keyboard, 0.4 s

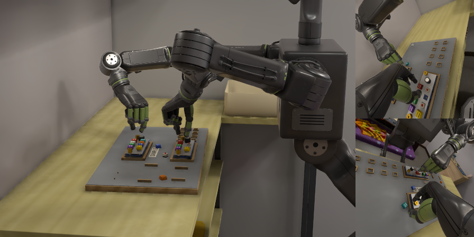R -131 512 1823, -1 100 0, 74 0 -67, 11, tips 15 28 124, 15 65 125, 7 43 74, -10 40 66, -22 39 59. L 11 499 1727, 6 100 6, 67 0 -74, 10, tips 15 -29 125, 16 -64 126, 6 -44 75, -10 -40 66, -21 -39 59. Base. Camera 581, 0 26 97, 100 0 0

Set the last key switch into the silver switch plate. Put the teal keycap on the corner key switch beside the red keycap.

R> x1 L> a19 f2 s14 k1 e23 j1 x1
